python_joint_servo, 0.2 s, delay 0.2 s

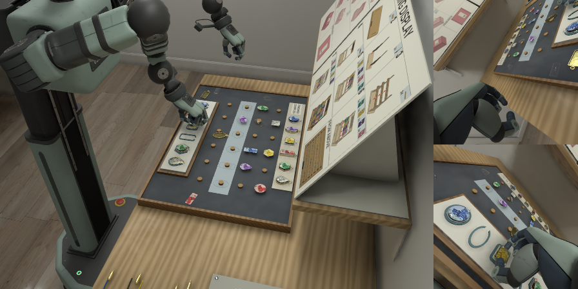R joints 113 -12 58 120 66 22 43, 363 33 41, -12 5 -99, 99 -3 -12, 11, tips 14 22 91, 15 54 91, 6 38 53, -8 36 47. L joints 149 101 33 119 59 7 -94, 408 375 83, 0 1 -100, -92 38 0, 7, tips 15 -25 91, 15 -54 92, 5 -36 63, -8 -34 55. Torso joints 764. Base. Camera 705 -895 805, -21 73 -65, 97 26 -3
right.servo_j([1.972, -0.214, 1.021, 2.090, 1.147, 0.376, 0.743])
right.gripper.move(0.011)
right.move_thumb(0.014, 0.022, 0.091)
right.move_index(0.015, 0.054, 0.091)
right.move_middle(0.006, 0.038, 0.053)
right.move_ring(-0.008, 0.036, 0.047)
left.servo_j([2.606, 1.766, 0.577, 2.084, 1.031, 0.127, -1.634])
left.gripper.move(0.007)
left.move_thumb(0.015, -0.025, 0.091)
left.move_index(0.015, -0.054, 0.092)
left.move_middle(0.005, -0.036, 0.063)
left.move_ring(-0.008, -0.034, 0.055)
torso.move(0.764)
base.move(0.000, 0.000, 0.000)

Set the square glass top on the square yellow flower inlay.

right.servo_j([1.960, -0.200, 1.031, 2.089, 1.153, 0.376, 0.732])
right.gripper.move(0.000)
right.move_thumb(0.014, 0.025, 0.089)
right.move_index(0.016, 0.050, 0.090)
left.servo_j([2.607, 1.767, 0.581, 2.085, 1.037, 0.125, -1.632])
left.gripper.move(0.008)
left.move_thumb(0.014, -0.025, 0.091)
left.move_index(0.014, -0.054, 0.092)
torso.move(0.763)
